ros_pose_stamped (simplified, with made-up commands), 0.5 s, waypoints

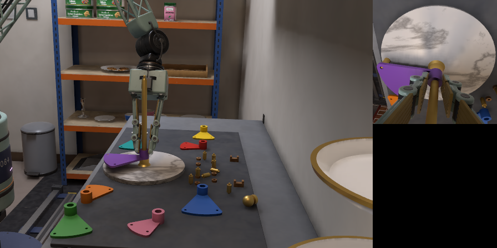R 687 -199 863, -1 -47 -88, 100 -1 0, 28. Base. Camera 853 -1413 1293, -3 96 -28, 100 4 3
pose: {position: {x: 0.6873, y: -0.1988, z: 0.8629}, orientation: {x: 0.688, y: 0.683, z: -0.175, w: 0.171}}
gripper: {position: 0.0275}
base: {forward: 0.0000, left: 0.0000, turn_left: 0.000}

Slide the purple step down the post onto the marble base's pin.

pose: {position: {x: 0.6872, y: -0.1987, z: 0.8616}, orientation: {x: 0.686, y: 0.685, z: -0.173, w: 0.171}}
gripper: {position: 0.0498}
base: {forward: 0.0000, left: -0.0001, turn_left: 0.000}
